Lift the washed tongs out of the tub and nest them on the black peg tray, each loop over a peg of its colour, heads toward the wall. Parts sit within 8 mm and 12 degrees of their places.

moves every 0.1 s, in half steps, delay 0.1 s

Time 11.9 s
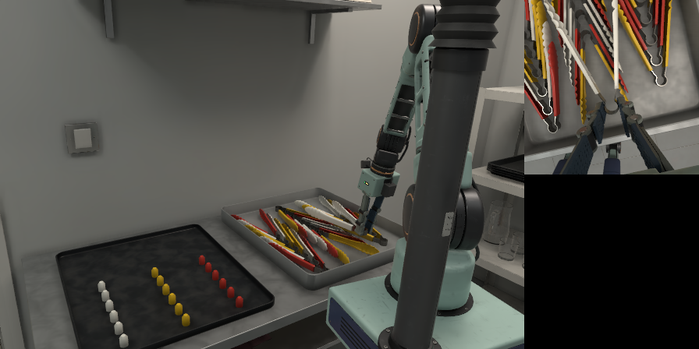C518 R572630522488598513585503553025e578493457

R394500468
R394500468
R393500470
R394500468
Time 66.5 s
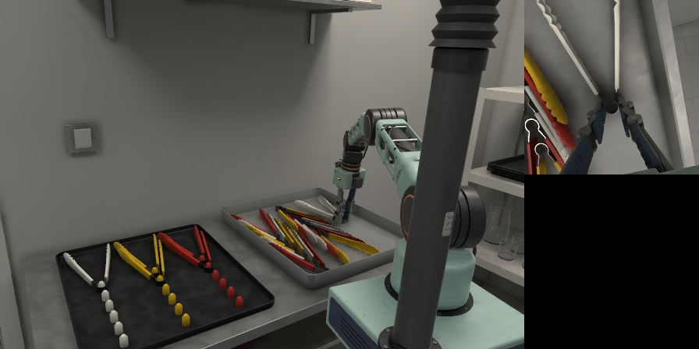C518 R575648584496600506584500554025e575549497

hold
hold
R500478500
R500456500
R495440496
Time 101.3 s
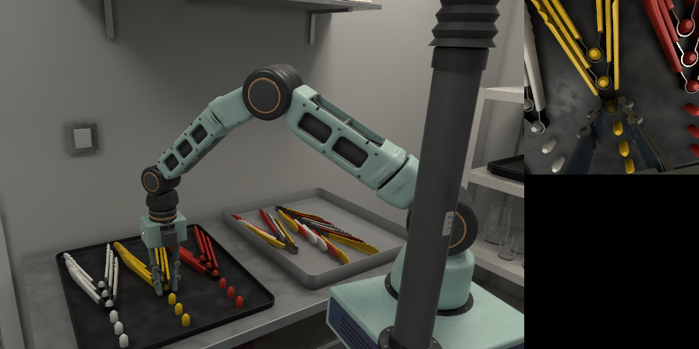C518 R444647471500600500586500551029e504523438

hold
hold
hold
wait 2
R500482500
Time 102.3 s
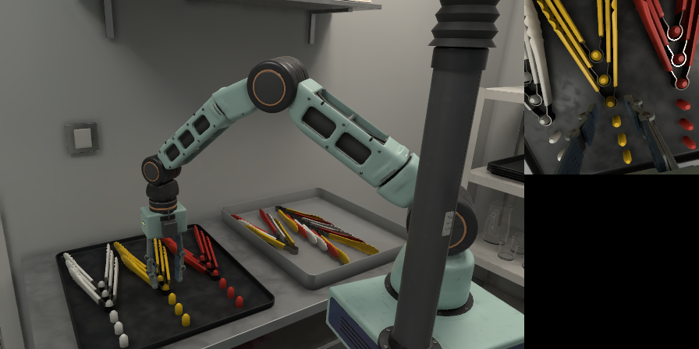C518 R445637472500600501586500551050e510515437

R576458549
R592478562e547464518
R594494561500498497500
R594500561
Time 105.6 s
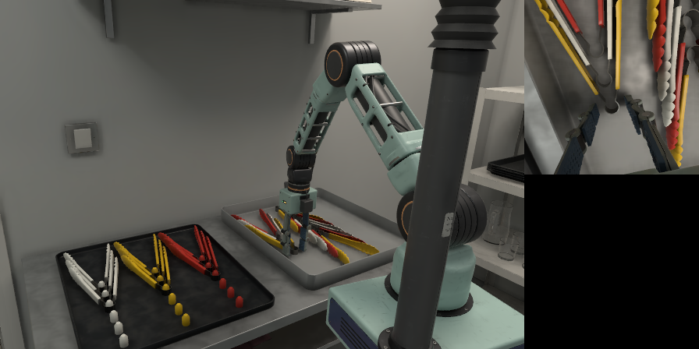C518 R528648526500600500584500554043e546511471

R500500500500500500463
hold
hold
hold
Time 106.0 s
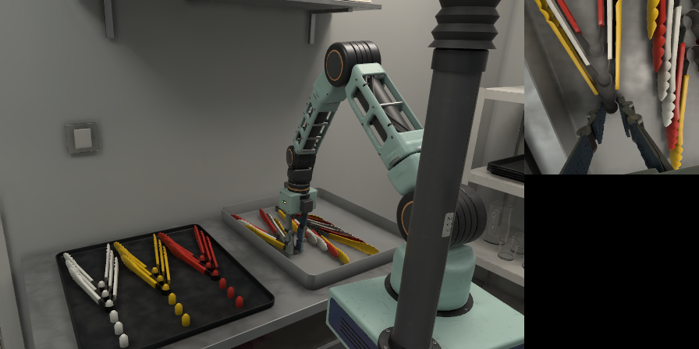C518 R528648526500600500584500554025e546511471

hold
hold
hold
R500480500
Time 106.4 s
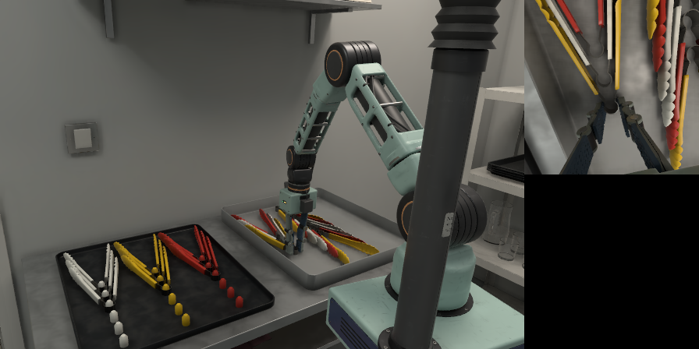C518 R528648526500600500584500554025e546511471

R500458500
R498444496
R490442490
R467444473
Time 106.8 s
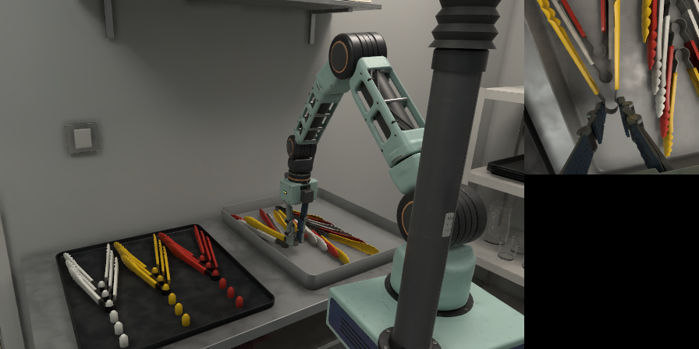C518 R527637525500600500584500554025e547505465

R443450453
R424468441
R419488434498502499500
R418498433
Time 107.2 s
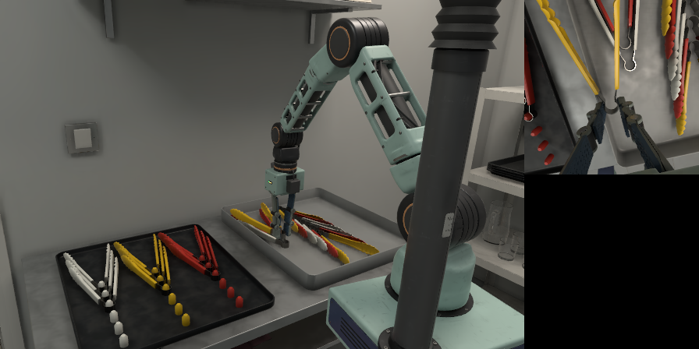C518 R513630513500600500585499553025e542500456

R418500433
R419500434
R419500434500502503500e461500463
R419500434e461502463
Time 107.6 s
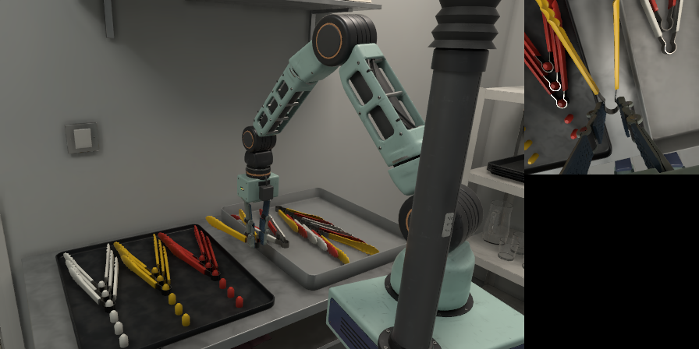C518 R495630499500600500585500552025e534500448

R418500433e462504467
R418500433e466508469
R419500434
R418500433
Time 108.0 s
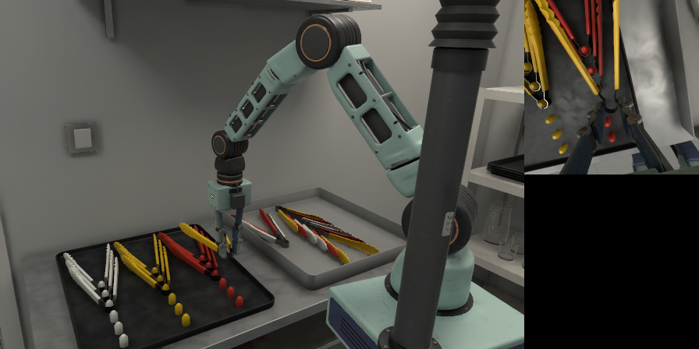C518 R477630484500600500585500552025e526501440

R419500434500502500500
R418502433
R421506436
R430514443
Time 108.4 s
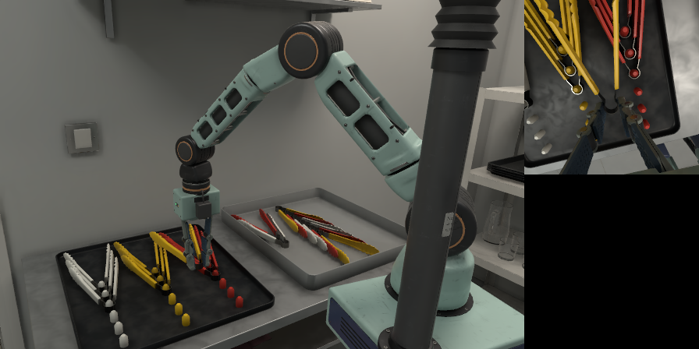C518 R459631469501600501586499551025e518505433

R441520452
R458524466
R477524481
R489516491499502502500
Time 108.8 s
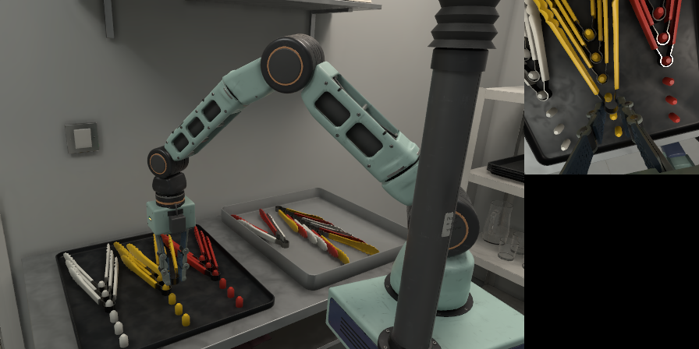C518 R450636462501600501586499551025e511511431

hold
hold
hold
hold
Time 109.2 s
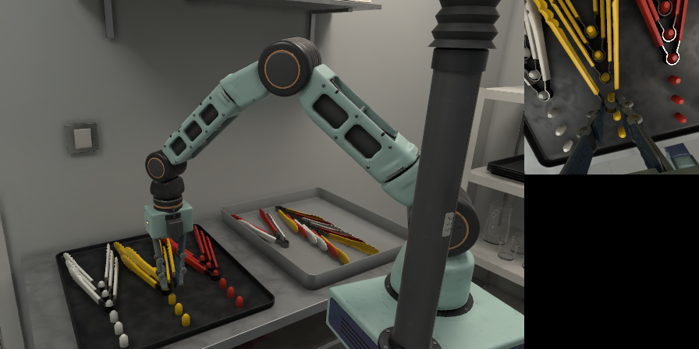C518 R449636461500600500586500551025e511511431

R500516500503500500500
R502532501
R502540501
R500540500
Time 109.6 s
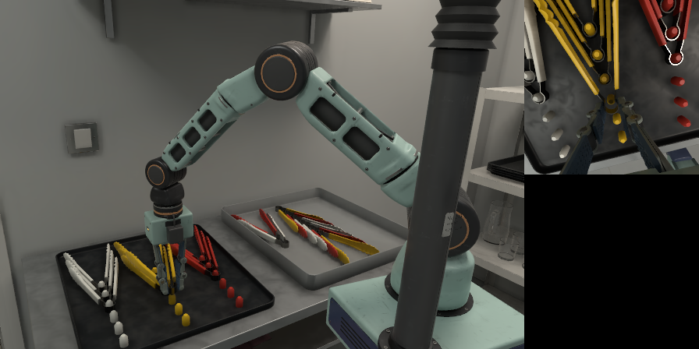C518 R450642461501600501586499551025e509514431

R500536500
R500526500
R500514500
hold
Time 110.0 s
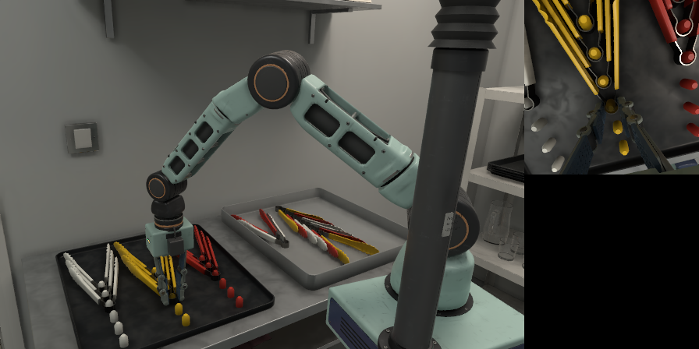C518 R450648461500600501586499551025e507517432

hold
R500498500500500500525
hold
R500500500
hold
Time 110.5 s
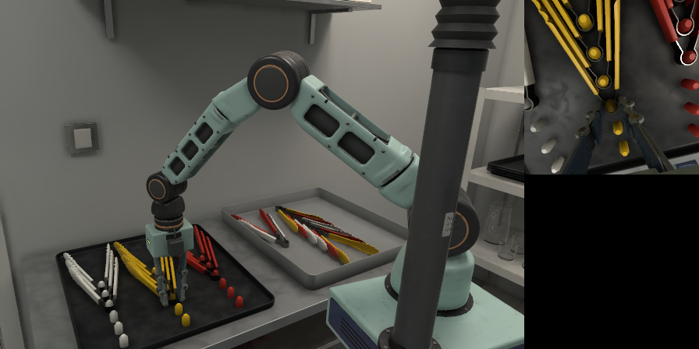C518 R450648461500600501586499551038e507517432

hold
hold
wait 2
R500482500
R502462501
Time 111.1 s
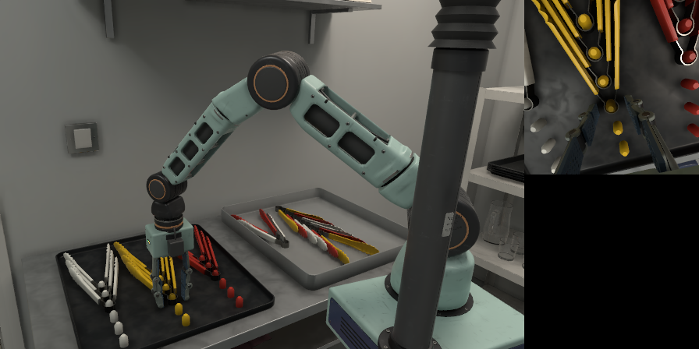C518 R450647461500600501586499551050e507516432

R506440508
R518430520
R538438539500498500500
R557454557
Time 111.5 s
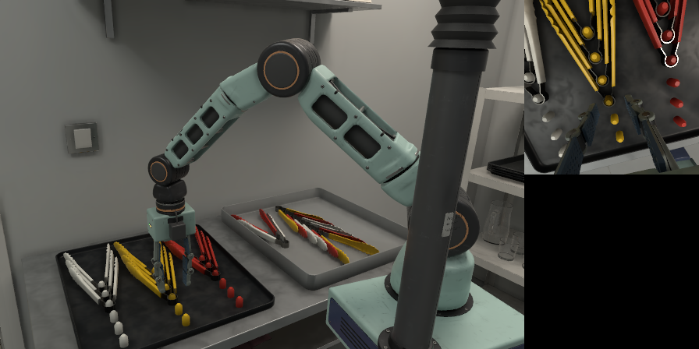C518 R452634464500600502586499551050e514508432

R568476571
R572490577
R572498577
R573500575498498499500
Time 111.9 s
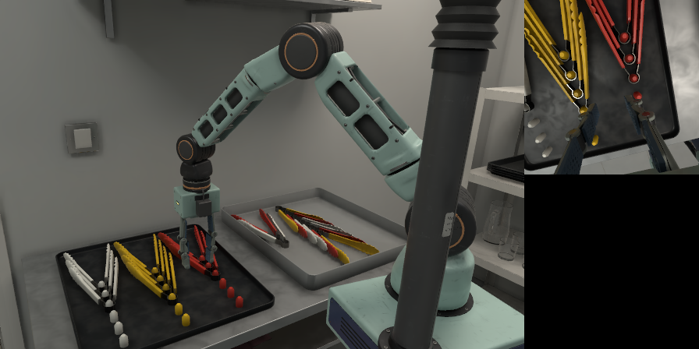C518 R467630480500600501586500551050e523503439

R573502575
R572500577
R573500575
R573500575
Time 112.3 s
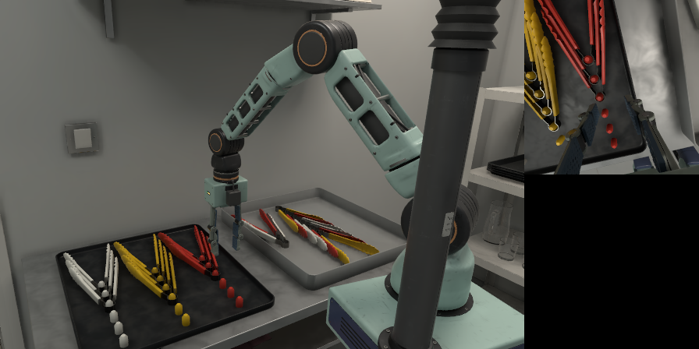C518 R483630496500600500585500552050e530503448

R575500576500498500500
R573500575
R573500575
R572500577
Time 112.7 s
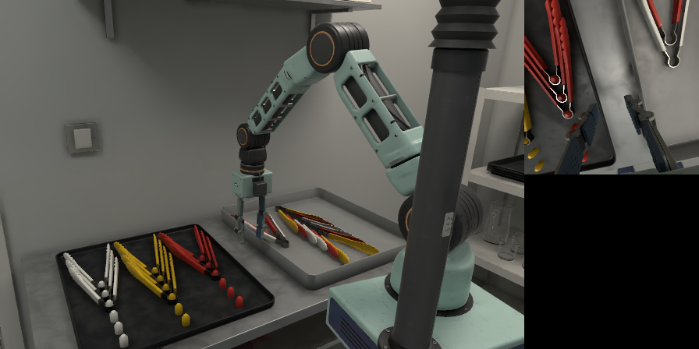C518 R499630512500600500585501553050e537504457

R575504576
R573508575501498498500
R563514565
R553520556
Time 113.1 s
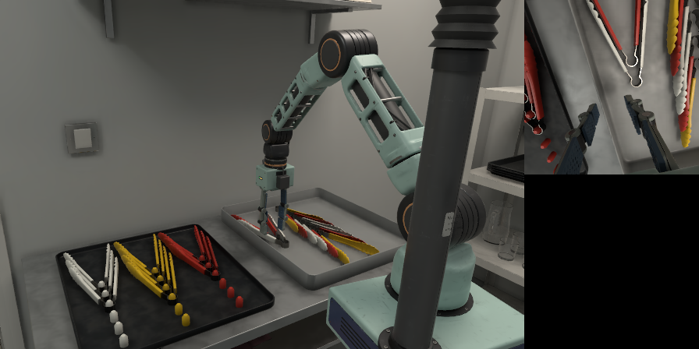C518 R514631528500600500584500554050e543508466

R537524537
R522524523
R507514511
R502506504
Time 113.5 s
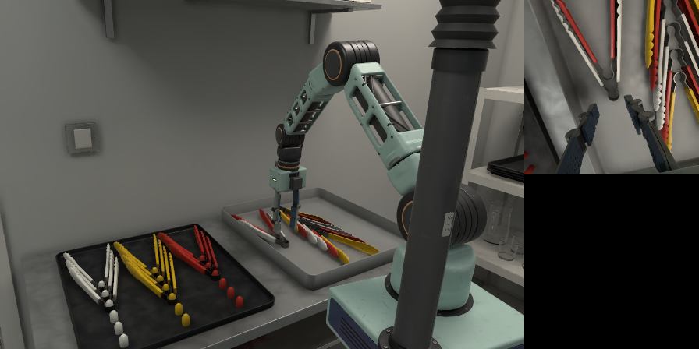C518 R521636536500600500584500554050e545512471

hold
hold
R501528498e491512508
R503556500e488528518
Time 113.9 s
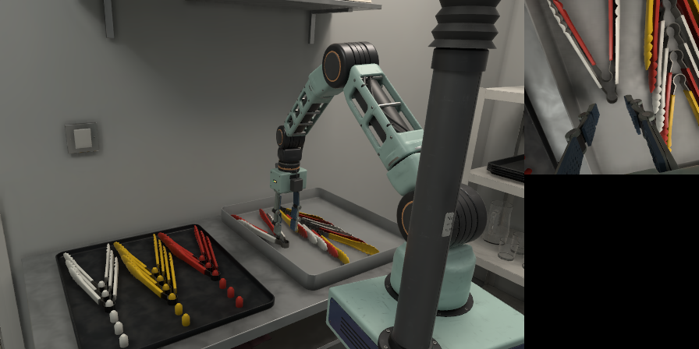C518 R522640536500600500584500554050e544513472

R502562501e489532522
R500544503e493522515
R500524500
hold
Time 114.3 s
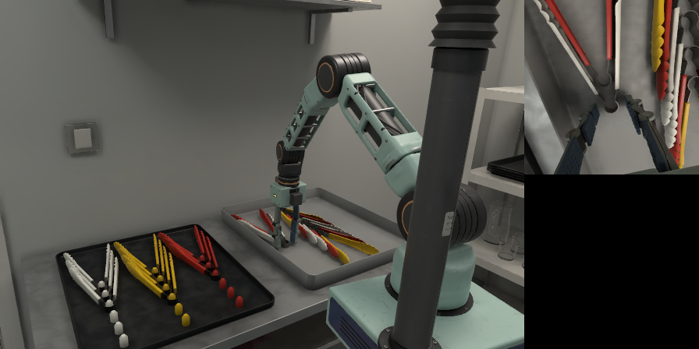C518 R522648536500600500584500554050e542518475

hold
hold
R500500500500500500460
R500500500500500500460
R500500500500500500460
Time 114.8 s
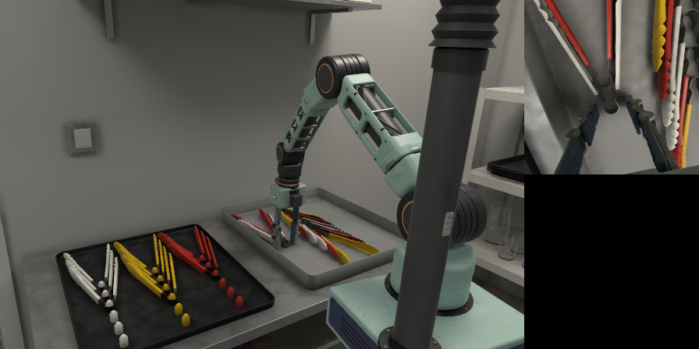C518 R522648536500600500584500554043e542518475

R500500500500500500463
hold
hold
hold
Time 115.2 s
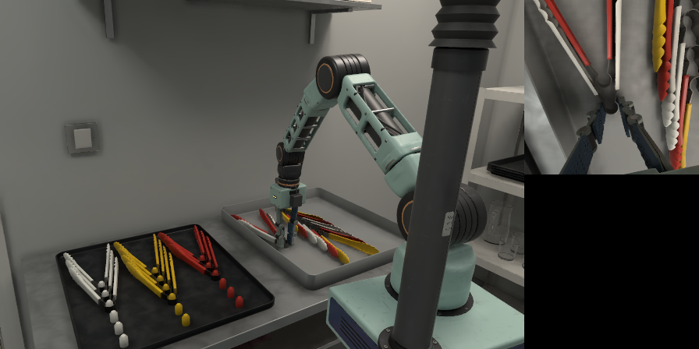C518 R522648536500600500584500554025e542518475

hold
hold
hold
R500480500
R500458500
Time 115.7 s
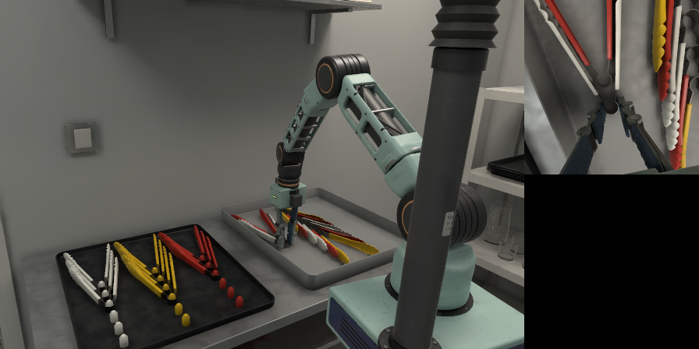C518 R522647536500600500584500554025e542517475

R498444496
R490440490
R467442471
R444448449
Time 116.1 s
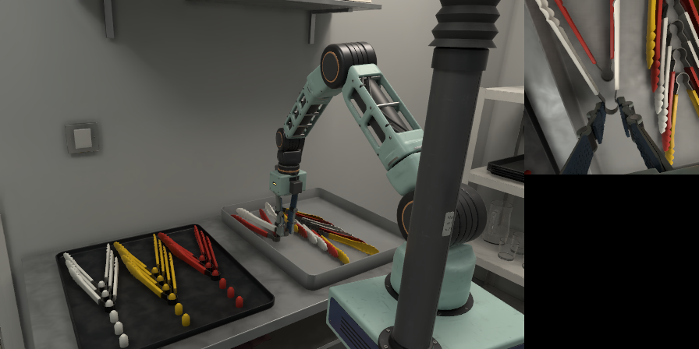C518 R518634533500600500584500554025e543510468

R429470435500502500500
R423488432
R422498431
R422500428
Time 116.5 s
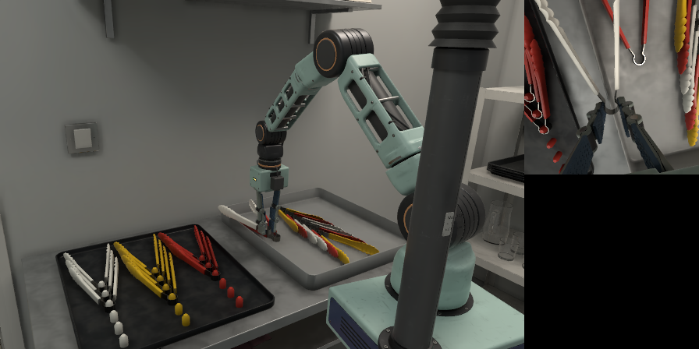C518 R503630519500600500585499553025e537505459

R420500427
R422500428
R422500428
R420500427499502502500
